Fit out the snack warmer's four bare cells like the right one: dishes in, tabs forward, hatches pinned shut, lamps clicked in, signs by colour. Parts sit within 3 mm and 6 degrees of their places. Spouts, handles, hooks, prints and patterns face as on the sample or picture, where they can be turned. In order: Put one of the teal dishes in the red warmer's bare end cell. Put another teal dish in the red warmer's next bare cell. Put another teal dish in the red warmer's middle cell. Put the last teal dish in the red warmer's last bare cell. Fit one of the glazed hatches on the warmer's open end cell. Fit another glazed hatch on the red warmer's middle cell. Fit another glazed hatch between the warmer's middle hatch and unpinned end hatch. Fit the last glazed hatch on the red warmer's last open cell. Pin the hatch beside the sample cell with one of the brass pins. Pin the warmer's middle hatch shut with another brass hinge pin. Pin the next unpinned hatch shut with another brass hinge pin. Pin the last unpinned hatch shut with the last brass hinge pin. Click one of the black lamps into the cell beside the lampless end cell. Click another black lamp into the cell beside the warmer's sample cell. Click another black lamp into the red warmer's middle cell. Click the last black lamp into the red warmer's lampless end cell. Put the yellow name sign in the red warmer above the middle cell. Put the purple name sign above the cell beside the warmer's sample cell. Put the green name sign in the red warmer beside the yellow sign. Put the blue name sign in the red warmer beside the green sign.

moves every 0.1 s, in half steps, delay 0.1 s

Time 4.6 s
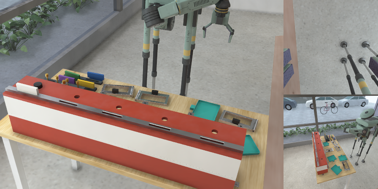C534 R606675635500600500405500530120e521643626

hold
R500494500
R500480500e500482500
R500464500e500464500
R500452500e500452500
R500452500e500452500
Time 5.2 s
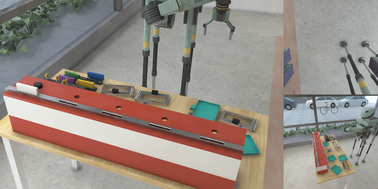C534 R606669635500600500405500530120e521639626

R500460500e500458500
R500476500e499472498
hold
hold
R500500500
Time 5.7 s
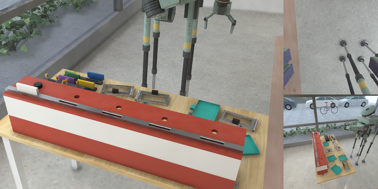C534 R606662635500600500405500530120e521630626

hold
hold
B501501500
B503504500
B506510500
B510516500
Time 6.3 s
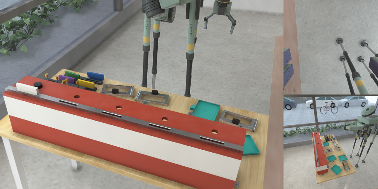C534 R606662634500600500405500530120e521630625

B514521500
B518526500
B521530500
B523534499
B525538499
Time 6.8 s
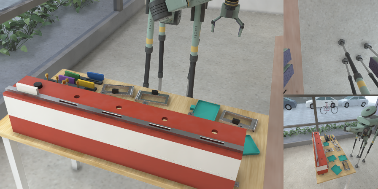C534 R615662623500600500405500530120e530630615

B527540500
B529543500
B530544500
B530545499
B530544500
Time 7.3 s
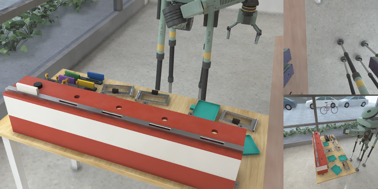C534 R630662603500600500405500530120e545630595

B530543500
B528542500
B526539499
B524537499
B522533500
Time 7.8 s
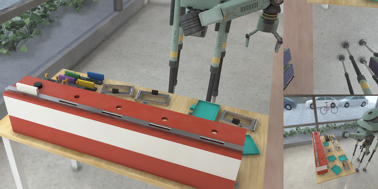C534 R647662582500600500405500530120e562630574

B519528500
B516523500
B513519500
B509513500
B506508500
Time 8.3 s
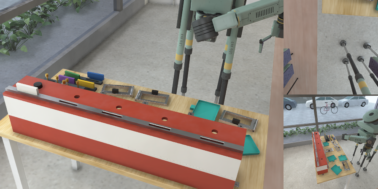C534 R658662569500600500405500531120e572630560

hold
hold
hold
hold
hold
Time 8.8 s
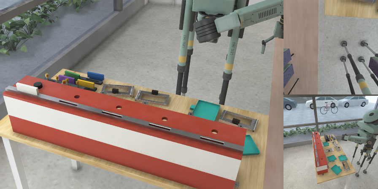C534 R659662567500600500405500531120e574630558

R489506499500500500460
R476514497500500500460
R454528496500502500460
R435540494500502500460e430530512
R413552490500504500460e400516535
R400560490500504500460e389522547
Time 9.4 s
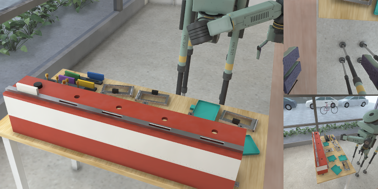C534 R650667566500600500405500531096e564634560

R392564491500504500460e384518563
R391566489500504500462e388526570
R391564489501504502500e395526578
R391566489501504502500e402526587
R391564489e410532590
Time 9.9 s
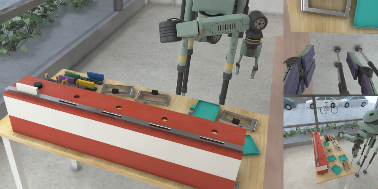C534 R623684563500600499406501535051e535641576

R389564490500504500500
R392566491
R392566491501504502500
R389566490501504502500
R396562490501504502500
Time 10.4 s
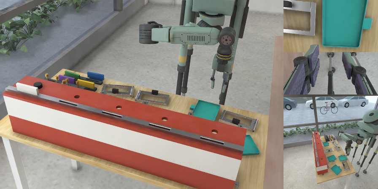C534 R594702561501600500407501538040e514654600

R406556490
R424546491499502503500
R445532493
R465520497500502500500
R485508499
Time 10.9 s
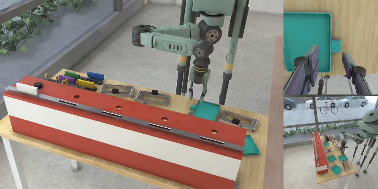C534 R572715559500600500408500540040e507665620

hold
hold
hold
R503508501
R503520501
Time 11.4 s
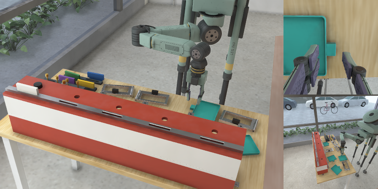C534 R570716558501600500408500540040e506666622

R503534503500502500500
R501540502
R501536502
R500526500498500501472
R500514500
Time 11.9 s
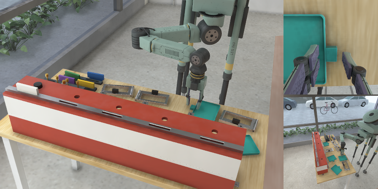C534 R571724559501600500409500541040e506670622

R500506500500500500500
R500502500
hold
hold
hold
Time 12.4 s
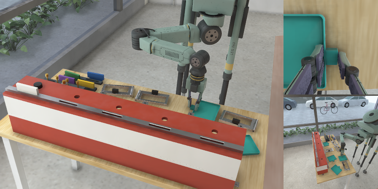C534 R571726559500600500409500541024e506671622

hold
R500488500
R500474500
R503450501500502500500
R505430503500506500500
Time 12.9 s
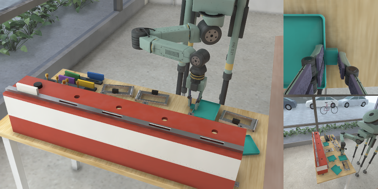C534 R571723559500600500409500541023e506669622

R508418506500510500500
R513412506500516500500e504432494
R523406512502526499500e510404497
R533398517502538499500e515400495
R539406517500546500500
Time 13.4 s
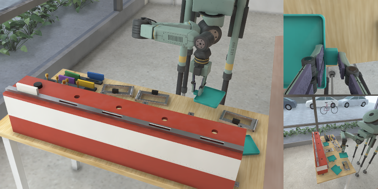C534 R574702561500600500415500552023e507653621

R542420512500554500500
R541442491501560497500
R539460466501564497500e527452460
R533484441500566500500e531462446
R530502423500568500500e533476434
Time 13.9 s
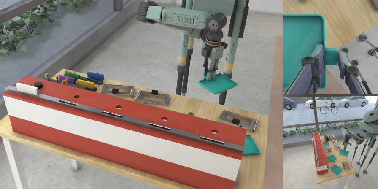C534 R584683560500600500449500586023e514634615

R527516407498566501500e530506419
R525528395497568499500e532524412
R522538386498568501500e538516416
R519542382498566501500
R515538390496556501500
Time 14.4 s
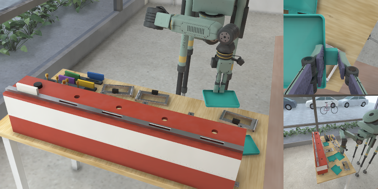C534 R591688536500600502508498600023e523634594

R509534405496546501500
R502528415496538499500
R497524427497528499500
R493518446498516501500
R493512465498508501500
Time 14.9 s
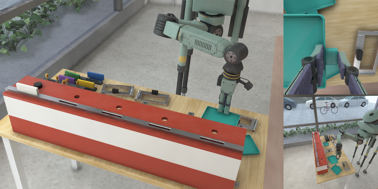C534 R593696512501600501547499589023e533636580

R495506485
R496502495498500501500
hold
hold
R498502492
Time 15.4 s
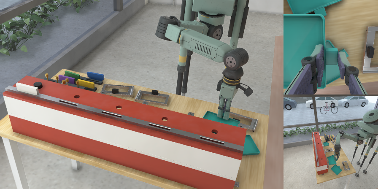C534 R592697507500600500550500587023e535637577

R494502483
R491504471
R489504466
R491504465498498501500
R496502468
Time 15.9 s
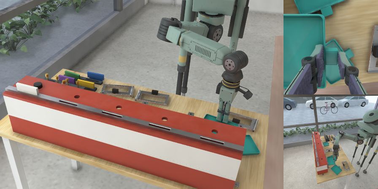C534 R590698502500600500549499587023e537639575

R495502472499498503500
R492500475499496503500
R481500473498490501500
R474500466497486499500
R469500457499484498500
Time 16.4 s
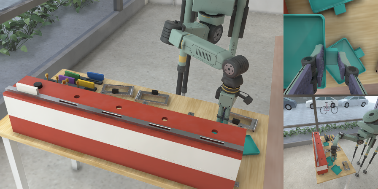C534 R588699495499600500547501589023e540640571

R468502454500486500500
R471502457498488501500
R478502463
R484500471
R491502480
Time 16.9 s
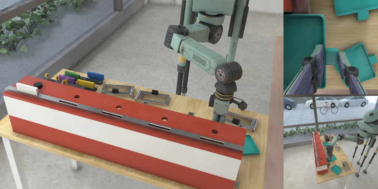C534 R580699484500600500537500593023e545644567

hold
R499500496
hold
hold
R500500500500500500517
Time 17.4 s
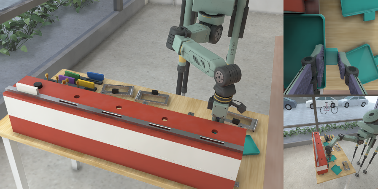C534 R579699481500600499537501593023e546644566

hold
hold
hold
hold
hold
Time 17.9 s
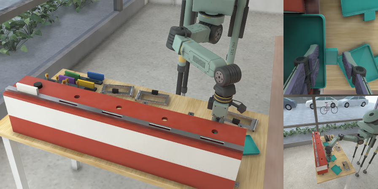C534 R579699481500600499537501593040e546644566

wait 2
R500490500
R501482502
R505482509498500501500
R509490520495500504500
R516496537489500506500
R520502550487500504500
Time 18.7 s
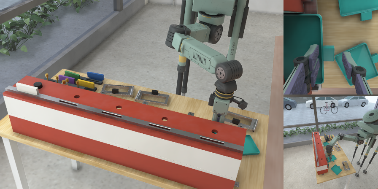C534 R580697483499600497537503593040e545642567

R520506550487498504500
R515510539489500504500
R509516520494500502500
R501522502
R495518485
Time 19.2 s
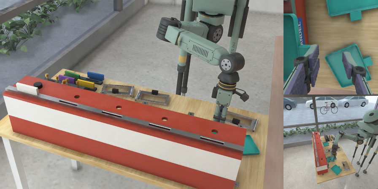C534 R584698493495599487536514592040e536638576

R490508476
R489500472
R488500470
R488500468
R488500470
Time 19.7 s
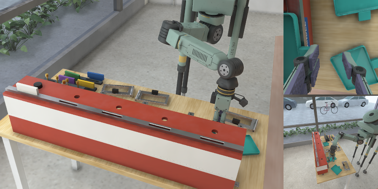C534 R582701488495599488536513592040e538641573

R489500472
R489500472
R489500474
R491500478
R496500487
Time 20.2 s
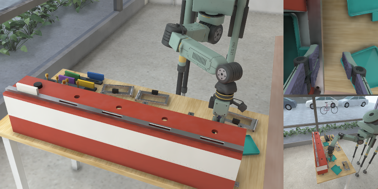C534 R579701480495599488536513592040e542643569

hold
hold
hold
R504494511
R509490527501500502500
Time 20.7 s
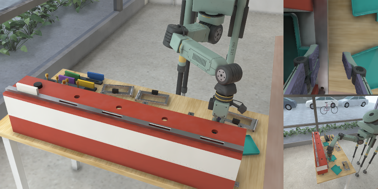C534 R578701479495599487536514592040e543643568

R510492549504498507500
R508504569509494514506
R496530585517490526500
R487550590522486535500
R482562586525484538500
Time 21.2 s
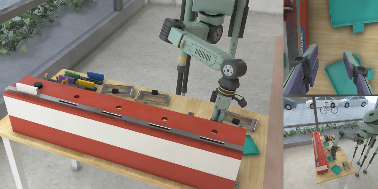C534 R579703495482598494529511595046e539638573

R479560572526486534500
R483548552521490525500
R489530531514494517500
R494514515
hold
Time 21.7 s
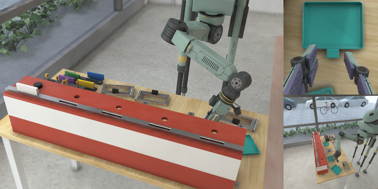C534 R575715509459591507519500598046e542638571

R500500500
hold
R500502500
R501510502
R501520502
R501534502
R501544502
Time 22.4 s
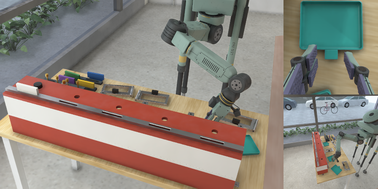C534 R575717510460591508519500598046e542639571

R503542501
R502530499500500500472
R500516500
hold
R500504500
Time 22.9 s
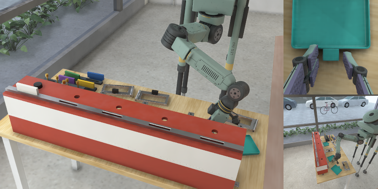C534 R575726510459591508519500598040e542644569

hold
hold
R499492503
R497478505500496500500
R490460516500480500500
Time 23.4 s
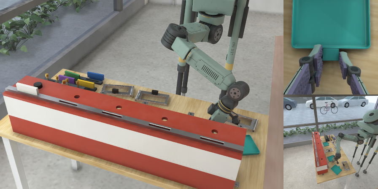C534 R575725510459591508519500598028e542644569

R482448529501464502500
R471448541501450502500
R467454548502440499500e432484577
R464458550502436499500e423502588
R462458546502436499500e425518592
